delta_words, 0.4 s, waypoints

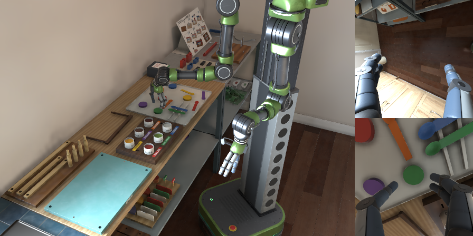R -121 1241 1991, 2 100 -2, 66 -3 -75, 66, tips 0 -42 145, 12 41 147, -12 40 147. L 229 1139 1260, -35 83 -43, 43 55 72, 126, tips 0 75 145, 12 -74 147, -12 -74 147. Base. Camera 1305, 0 56 83, 100 0 0

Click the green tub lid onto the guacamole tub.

R down 25 tipaway 0 open 1t500500500i500500500m500500500 L right 0 B500500500
